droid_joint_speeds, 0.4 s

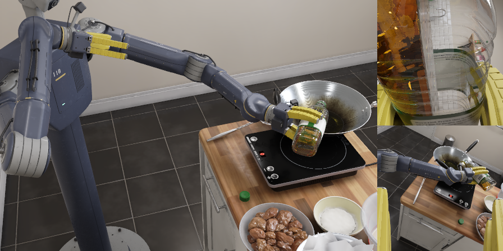R joints 104 40 -39 141 -121 99 17, 380 -67 1442, 58 70 -42, 81 -55 21, 110. L joints 68 22 -68 63 -15 -26 7, 960 138 1130, 97 -24 2, 0 6 100, 72. Camera 1098 -1087 2097, -35 71 -62, 91 41 -5

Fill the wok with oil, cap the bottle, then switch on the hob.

[0.00, 0.00, 0.00, 0.00, 0.00, 0.00, 0.00, 0.00, 0.00, 0.00, 0.00, 0.00, 0.00, 0.00, 0.00, 0.43]
